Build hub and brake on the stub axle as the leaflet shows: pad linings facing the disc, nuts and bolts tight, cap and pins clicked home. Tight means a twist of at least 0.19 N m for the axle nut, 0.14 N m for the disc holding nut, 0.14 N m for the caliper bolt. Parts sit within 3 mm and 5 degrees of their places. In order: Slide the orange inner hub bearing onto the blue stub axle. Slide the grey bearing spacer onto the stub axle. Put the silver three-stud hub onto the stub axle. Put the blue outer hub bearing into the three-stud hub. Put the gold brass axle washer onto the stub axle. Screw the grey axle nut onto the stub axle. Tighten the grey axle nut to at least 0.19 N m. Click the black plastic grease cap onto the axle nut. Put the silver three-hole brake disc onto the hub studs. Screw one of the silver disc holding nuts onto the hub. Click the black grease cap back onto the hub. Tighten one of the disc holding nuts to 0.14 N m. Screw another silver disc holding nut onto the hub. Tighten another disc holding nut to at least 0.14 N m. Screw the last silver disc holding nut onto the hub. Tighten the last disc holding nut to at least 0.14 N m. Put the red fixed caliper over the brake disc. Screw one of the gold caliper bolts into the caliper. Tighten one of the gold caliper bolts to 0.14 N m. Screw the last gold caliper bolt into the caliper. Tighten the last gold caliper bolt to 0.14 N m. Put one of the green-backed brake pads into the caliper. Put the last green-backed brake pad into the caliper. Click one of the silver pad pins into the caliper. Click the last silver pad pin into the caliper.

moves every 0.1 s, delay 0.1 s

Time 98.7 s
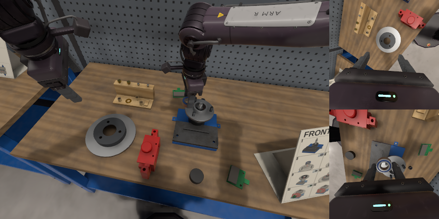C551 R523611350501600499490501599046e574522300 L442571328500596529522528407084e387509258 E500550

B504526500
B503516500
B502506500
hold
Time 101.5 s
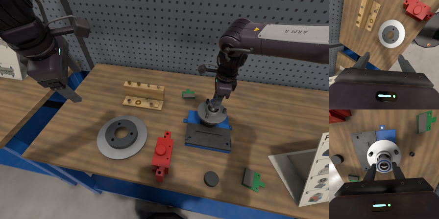C551 R554625359500600500520500598046e590531297 L442571328500596529521529407084e387509258 E500550

R500510499
R500510499
R500511499
R500509498
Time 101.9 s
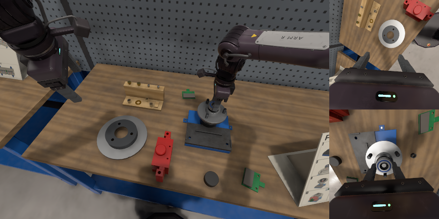C551 R554630359500600500520500598046e589534298 L442571328500596529521529407084e387509258 E500550

R501507498
hold
hold
R500500499
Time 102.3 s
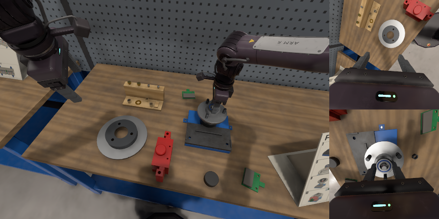C551 R554632359500600500520500598046e589535299 L442571328500596529521529407084e387509258 E500550

hold
R500501499500500500510
hold
R500500499
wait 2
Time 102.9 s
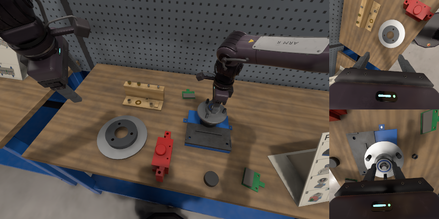C551 R554632359500600500520500598056e589535299 L442571328500596529521529407084e387509258 E500550

hold
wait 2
R501496498
R500493498500500500463
R500494499
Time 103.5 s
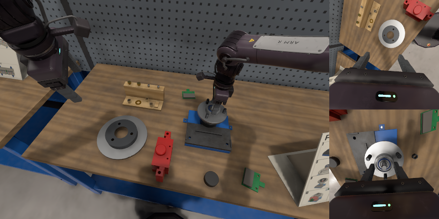C551 R554631359500600500520500598056e589534298 L442571328500596529521528407084e387509258 E500550

hold
hold
hold
hold
